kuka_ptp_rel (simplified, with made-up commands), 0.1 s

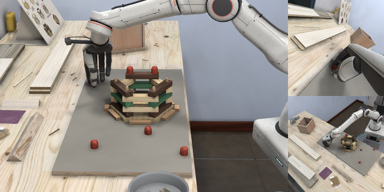R joints 27 44 64 -58 68 60, 694 -437 36, 1 -1 -100, 4 -100 1, 15, tips 21 50 175, 30 88 178, 6 85 177, -18 84 173, -39 86 155. Torso joints 326. Base. Camera 829 1246 736, -18 -89 -42, -98 20 -1

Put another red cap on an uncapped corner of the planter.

PTP_REL {A1 -0.14, A2 -0.73, A3 -0.09, A4 -0.01, A5 0.89, A6 -0.76}
GRIP(0.4)
